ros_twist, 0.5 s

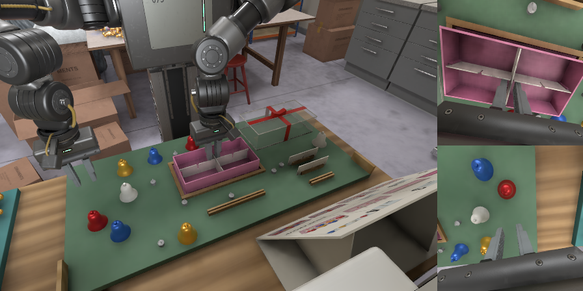R 488 -356 105, 0 0 -100, 12 -99 0, 24. L 482 -31 55, 0 0 -100, 3 -100 0, 14. Base. Camera 963 -211 540, -70 29 -66, 38 93 0

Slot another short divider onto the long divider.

right_twist: {linear: {x: 0.068, y: 0.000, z: 0.013}, angular: {x: 0.00, y: 0.00, z: 0.00}}
right_gripper: {position: 0.024}
left_twist: {linear: {x: 0.008, y: 0.021, z: 0.074}, angular: {x: 0.00, y: 0.00, z: 0.16}}
left_gripper: {position: 0.014}
cmd_vel: {linear: {x: 0.000, y: 0.000}, angular: {z: 0.000}}
